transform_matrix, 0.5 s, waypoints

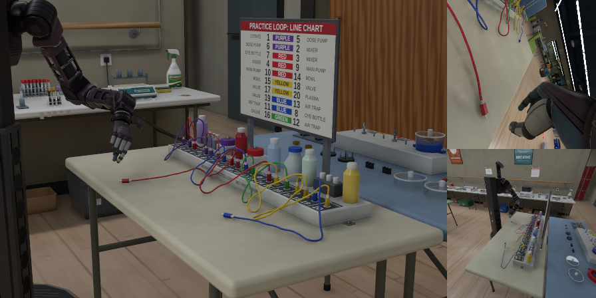R -41 -422 81, -29 33 -90, -84 -54 7, 14, tips 13 21 104, 13 57 105, 5 36 62, -8 34 55, -18 32 50. Base. Camera -1818 -894 526, 97 8 -22, 8 -100 0
matrix: 0.462 -0.838 -0.290 -0.041 -0.776 -0.540 0.325 -0.422 -0.429 0.075 -0.900 0.081; gripper: 0.014; thumb: 0.013 0.021 0.104; index: 0.013 0.057 0.105; middle: 0.005 0.036 0.062; ring: -0.008 0.034 0.055; little: -0.018 0.032 0.050
base: 0.000 0.000 0.000

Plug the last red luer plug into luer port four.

matrix: 0.461 -0.838 -0.290 -0.041 -0.777 -0.540 0.325 -0.422 -0.429 0.076 -0.900 0.060; index: 0.013 0.058 0.106; little: -0.018 0.032 0.049
base: 0.000 0.000 -0.001
